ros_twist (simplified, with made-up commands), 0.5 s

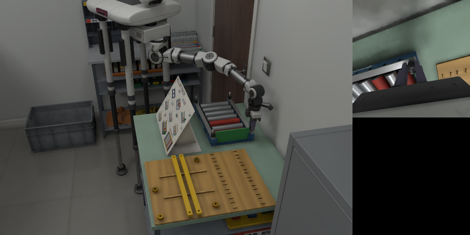R 936 94 85, 0 -1 -100, 82 -57 0, 19. Base. Camera 1862 -1242 1169, -64 54 -54, 66 76 -2

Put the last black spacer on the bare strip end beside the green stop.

twist: {linear: {x: 0.000, y: 0.000, z: -0.018}, angular: {x: 0.00, y: 0.00, z: 0.00}}
gripper: {position: 0.034}
cmd_vel: {linear: {x: 0.000, y: 0.000}, angular: {z: 0.000}}
